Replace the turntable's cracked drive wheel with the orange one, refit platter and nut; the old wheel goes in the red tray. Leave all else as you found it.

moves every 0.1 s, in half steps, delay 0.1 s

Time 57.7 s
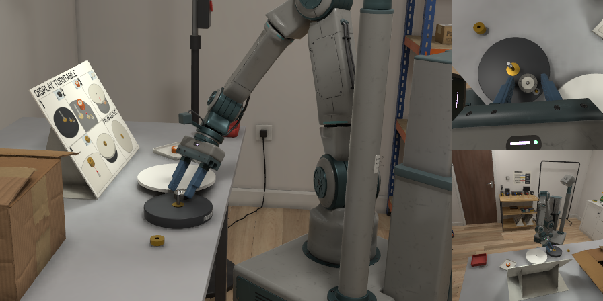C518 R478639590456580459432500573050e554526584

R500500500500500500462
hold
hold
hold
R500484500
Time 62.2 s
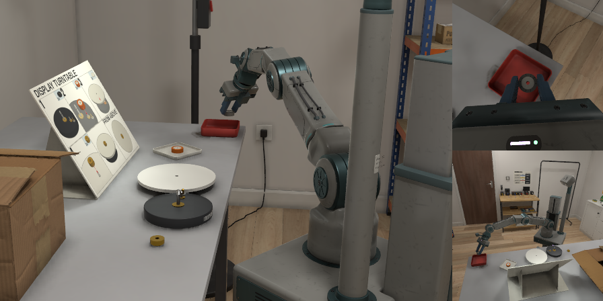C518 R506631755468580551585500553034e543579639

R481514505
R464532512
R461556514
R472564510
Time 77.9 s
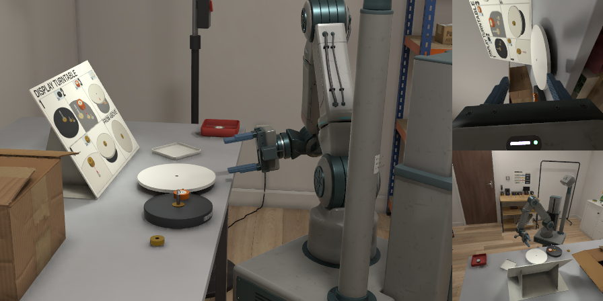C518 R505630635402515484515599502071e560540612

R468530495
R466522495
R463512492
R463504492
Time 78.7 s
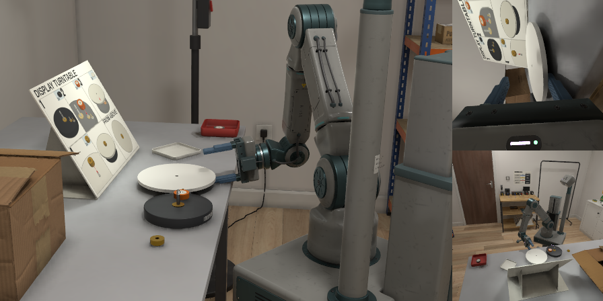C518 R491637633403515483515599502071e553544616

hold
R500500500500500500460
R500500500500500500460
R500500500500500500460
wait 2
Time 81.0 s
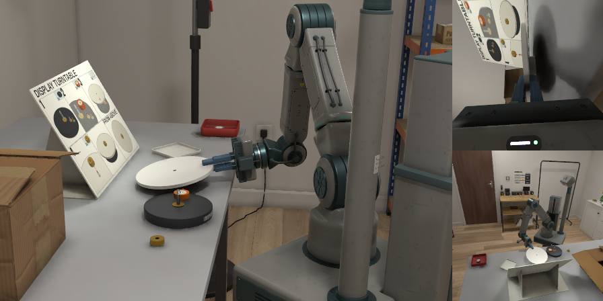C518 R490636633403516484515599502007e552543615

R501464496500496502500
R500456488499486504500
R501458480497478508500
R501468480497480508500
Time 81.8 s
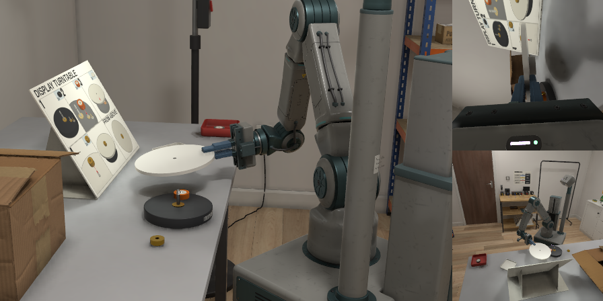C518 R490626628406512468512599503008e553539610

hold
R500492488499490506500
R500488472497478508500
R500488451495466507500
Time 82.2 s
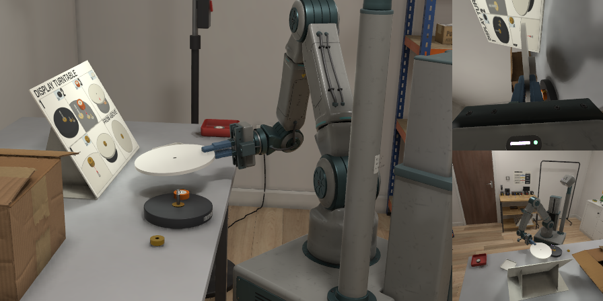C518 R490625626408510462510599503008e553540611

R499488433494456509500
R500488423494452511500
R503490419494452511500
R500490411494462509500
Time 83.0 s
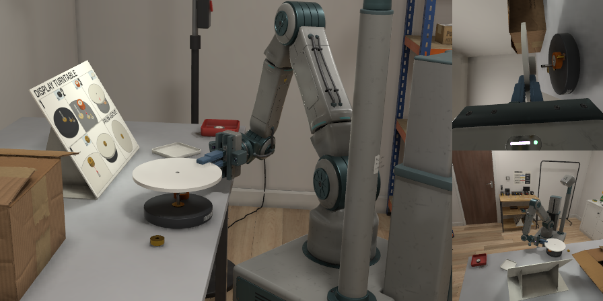C518 R489624595438500422500600500008e545542612

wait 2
R500498500
hold
R502502500
R504508503
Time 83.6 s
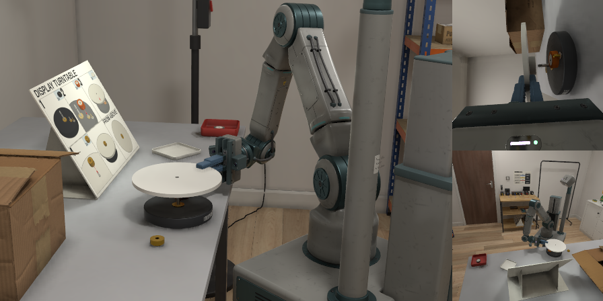C518 R489625594437500422500600501008e545543613

R504514503
R502514502
R500508500
hold
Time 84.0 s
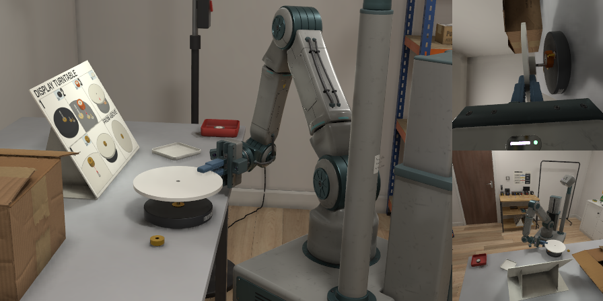C518 R490628594437500422500600501008e544545615

hold
hold
R500504500
R502510500
R502508502
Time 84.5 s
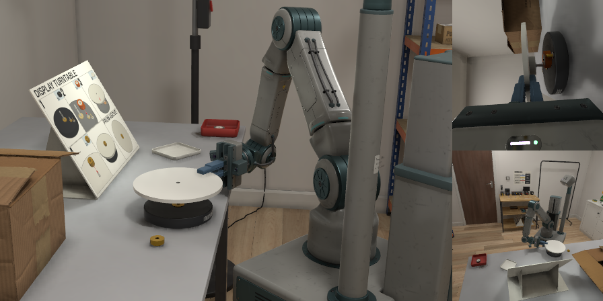C518 R490629594437500422500600501008e544546615

hold
R500498500
hold
R500500500
R500504500
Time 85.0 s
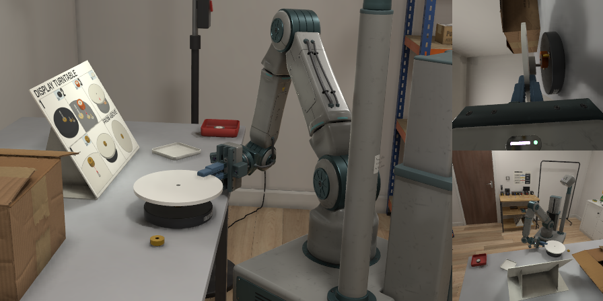C518 R490630594437500422500600501008e544547616

R500508500
R500512500
R500512500498500500500
R500510500503500496500
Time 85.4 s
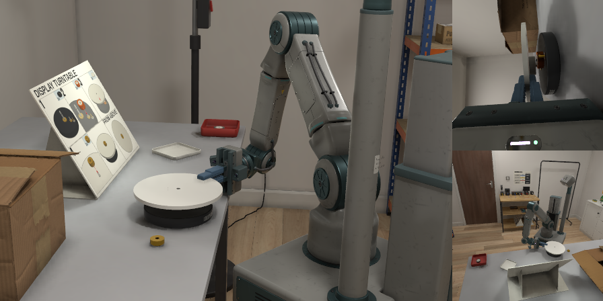C518 R490633594437500422500600501008e543548618

R500508500507500495500
hold
hold
hold
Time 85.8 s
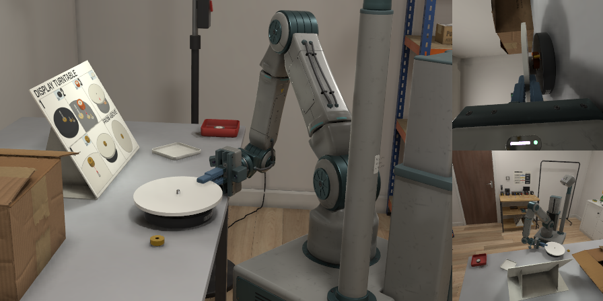C518 R490634594438505422503600504008e543548617

hold
R502500500500500498520
hold
hold
hold
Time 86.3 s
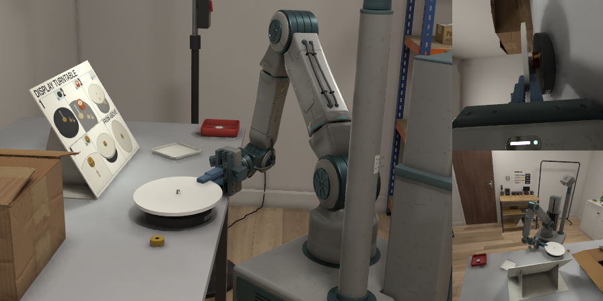C518 R490634594438506422504600504008e543547617

hold
hold
hold
hold
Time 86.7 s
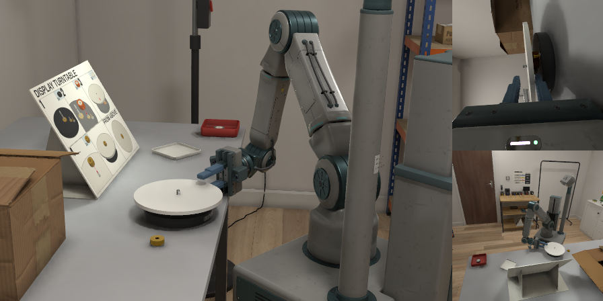C518 R490634594438506422504600504028e543548617

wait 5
R498500498
hold
R500500500
hold
R503500505
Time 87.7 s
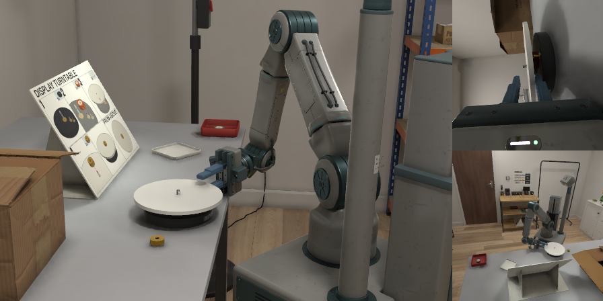C518 R490634594438506422504600504028e543547617

R515500519e501502504
R527498533
R532482540502500500500
R529460537506496503504
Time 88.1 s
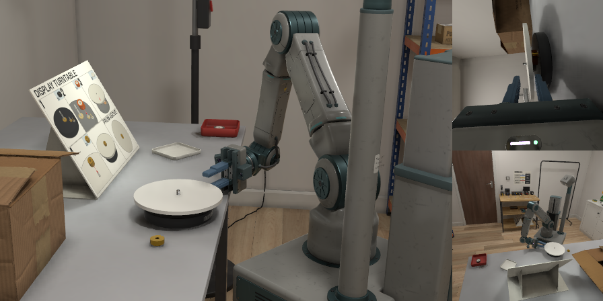C518 R494634599438506422504600504028e543548618

R511432510517482509500
R489420480532466515505
R466444446545452521500
R447482427553444525505
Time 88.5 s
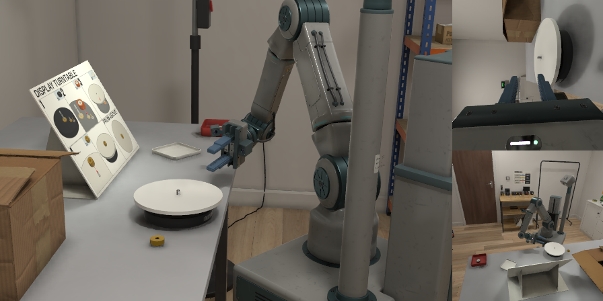C518 R496621600448513416496598518037e547539608

R436504417555440525500
R437510413555440525504
R441512412556442527500
R445512414556442527500
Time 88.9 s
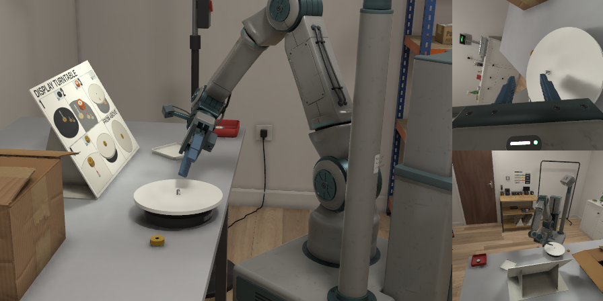C518 R483620583482543412465581547046e540533593

R453512416556440527500
R458512418558440528500
R468510420558442528500
R480508424558442528500
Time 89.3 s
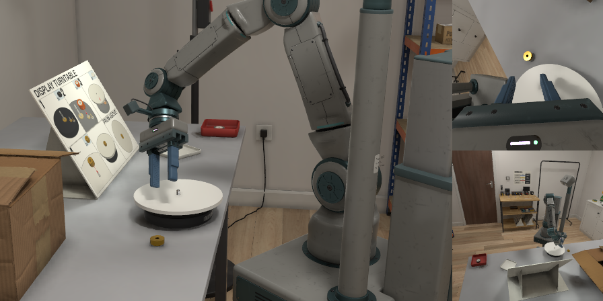C518 R471623562507580441424543548046e537528578

R491510432558442528500
R500518437556444527500
R507538446551448524500
R511558457541456521500
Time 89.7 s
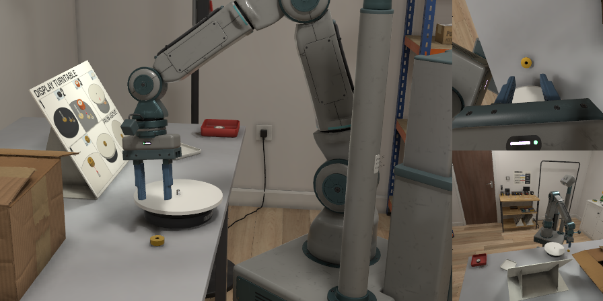C518 R469626549507597479404513525046e541524563

R508560473524474512500
R504548488
R502528498
R502508500500500500500
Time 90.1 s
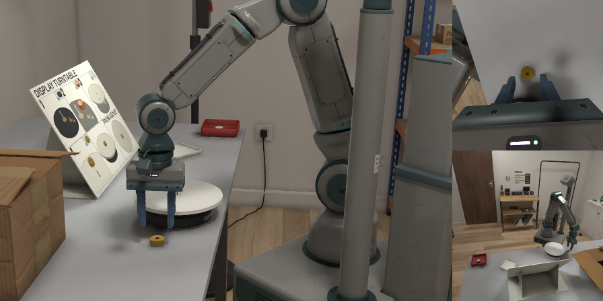C518 R471639543500600500400500505046e538525559

hold
hold
hold
hold
R500518502
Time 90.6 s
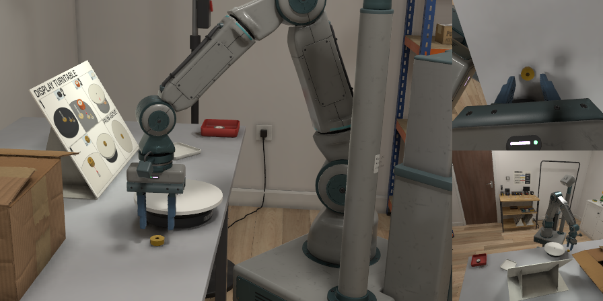C518 R471639542500600500400500505046e537525560

R500538502
R500542500
R500534500
R502518500
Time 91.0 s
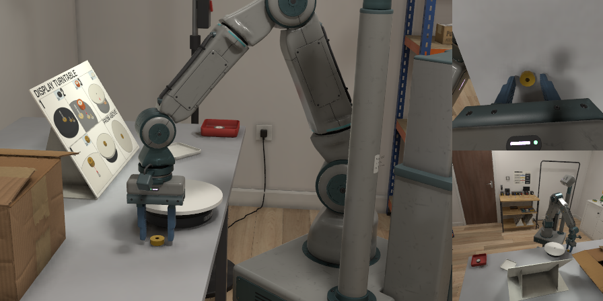C518 R471646543500600500400500505046e533527561

R500506500
R500500500
R500500500500500500460
R500500500500500500460
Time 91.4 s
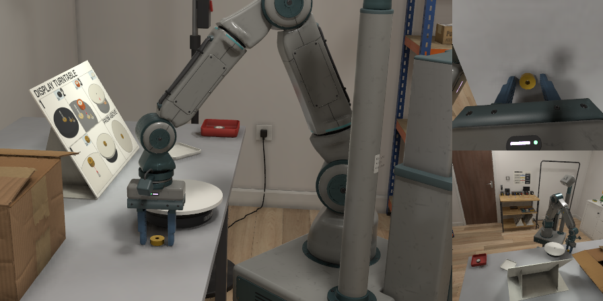C518 R471648543500600500400500505046e531527561

R500498500500500500462
hold
hold
hold
R500484500
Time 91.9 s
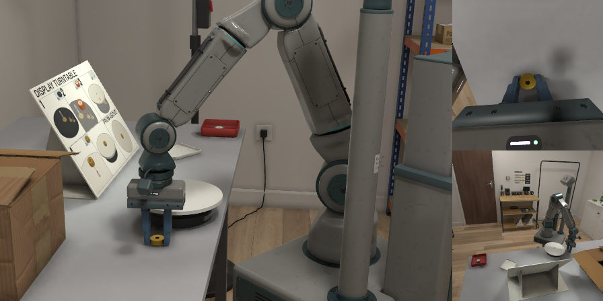C518 R471648543500600500400500505029e531527561

R500466500
R502450502500496500500
R502442502500490500500
R502448502502486500500
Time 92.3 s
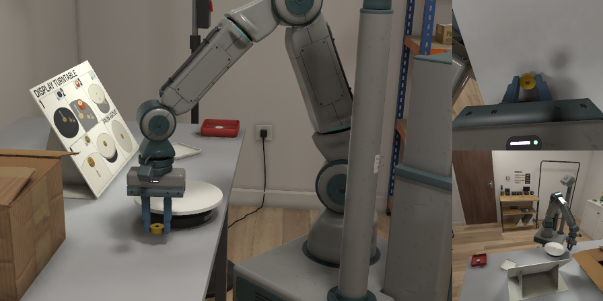C518 R471640543500600500400500503029e536526560

R501464504502486500500
R501482504500492500500
hold
R500498500
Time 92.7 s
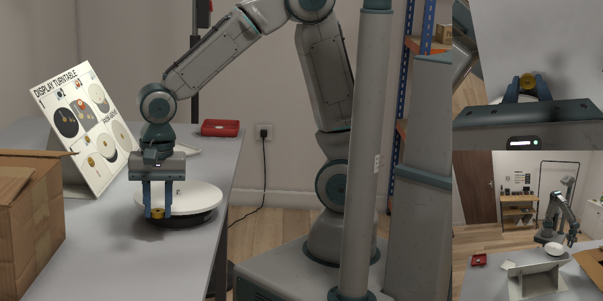C518 R471633544500600500400500495029e542524559

hold
R500496502500498500500
R504484511500488500500
R510472526500476500500
R518470555500466498500
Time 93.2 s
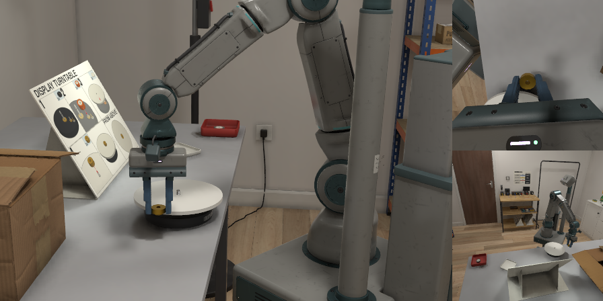C518 R472630545500600500401500489029e543523559

R521478582500458498500
R521490598500454498500
R518496604500452500500
R514498601500454500500
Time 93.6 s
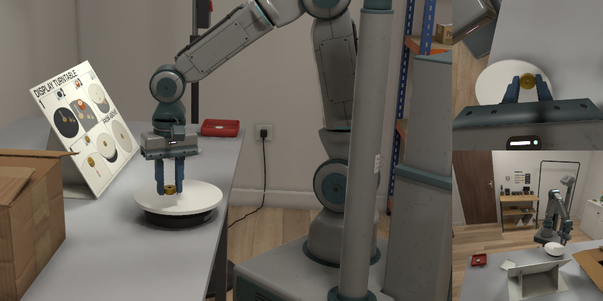C518 R476627563501600500409501458029e550522559

R512500589500460500500
R509512560500474500500
R507522532
R504516511502496500500
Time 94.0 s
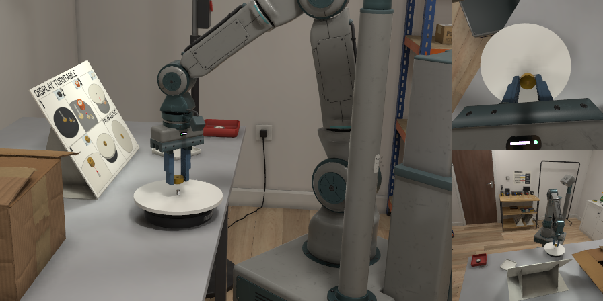C518 R478628579500600499422500437029e551522563

hold
hold
R498506500
R498514500
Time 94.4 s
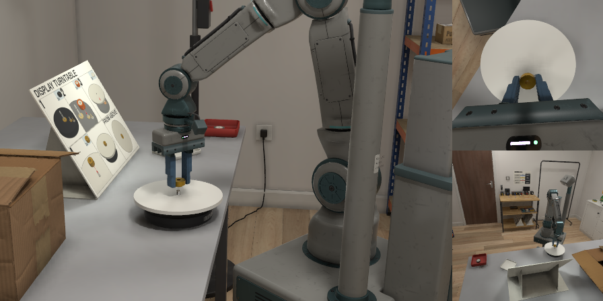C518 R479630580500600500423500436029e550522563

R498516498
R498512498
R500506500
hold
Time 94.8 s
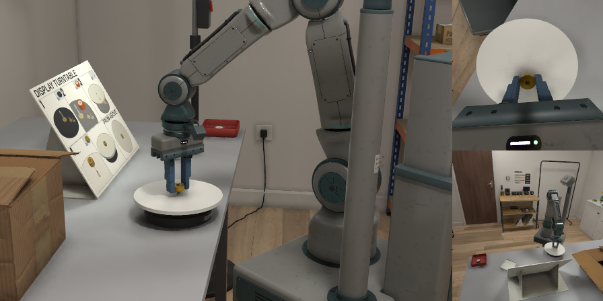C518 R478633580500600500423500436029e548522565

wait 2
R500502500
R500506500500508500500
R500504500500546500500
R500502500500588500500
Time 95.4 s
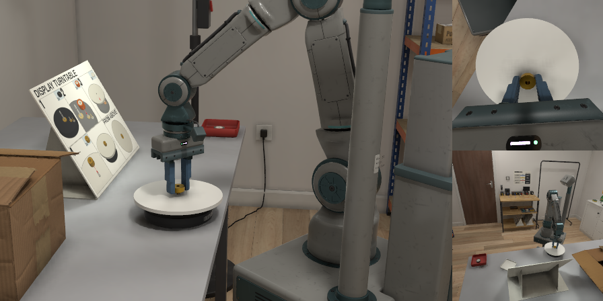C518 R478633580500600500421500438029e548523565

R500502500500608500500
R500502500500610500500
R500502500500610500500
R500502500500610500500
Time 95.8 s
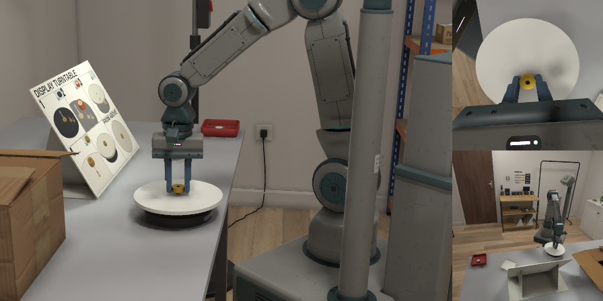C518 R478633580500600500400500507029e547523564

R498502500500612500500
R498502500500612500500
R498502500500610502500
R498502500500610502500
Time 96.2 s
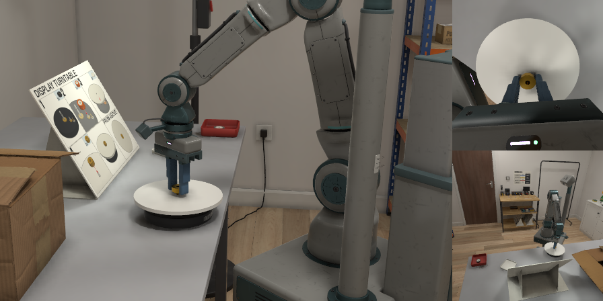C518 R478634580501600500439501579029e547523563

R498502500500610500500
R498502500500610500500
R498502500500612500500
R498502500500612500500
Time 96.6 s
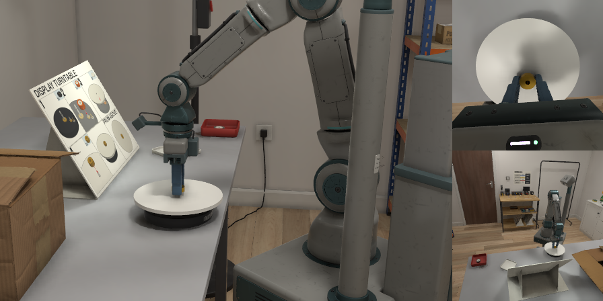C518 R478634580501600500517500599029e547523563

R498502500502610500500
R500502500502610500500
R500502500500610500500
R500502500500610500500
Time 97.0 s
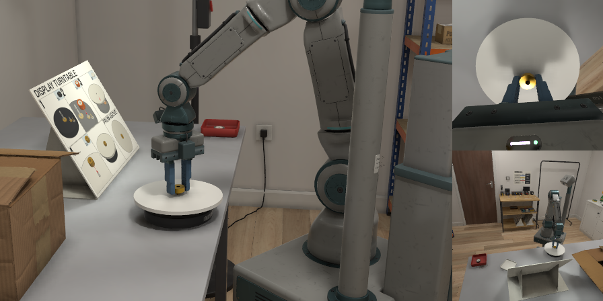C518 R478634580500600500585500553029e547523562

R498502500500612500500
R498502500500612500500
R500502500500610500500
R500502500500610500500
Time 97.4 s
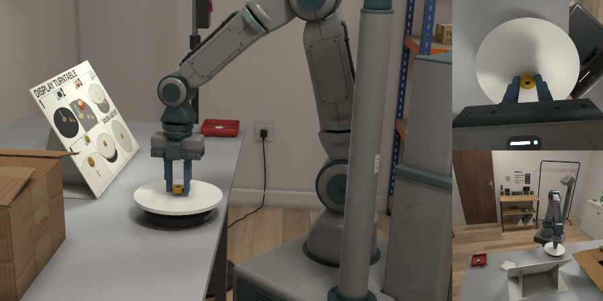C518 R478634580501600500598499482029e546523561

R500502500500610500500
R500502500500612500500
R500502500502612500500
R500502500502602500500
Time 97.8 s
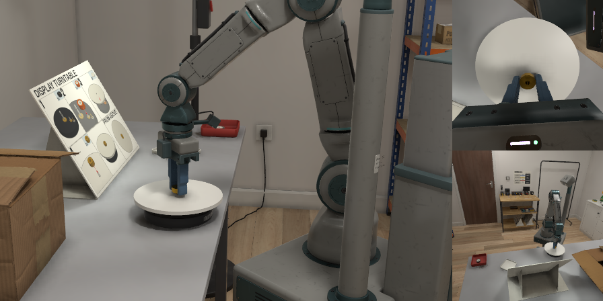C518 R478634580500600500543499410029e546523560

R500502500500564500500
hold
hold
R500502500500500500500
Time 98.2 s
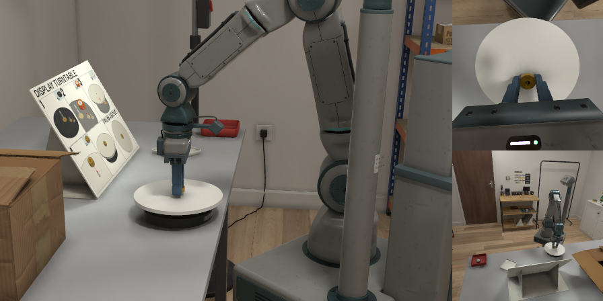C518 R478634580500600500495500400029e546523560

hold
R500502500500500500515
R500502500500498500509
hold
hold
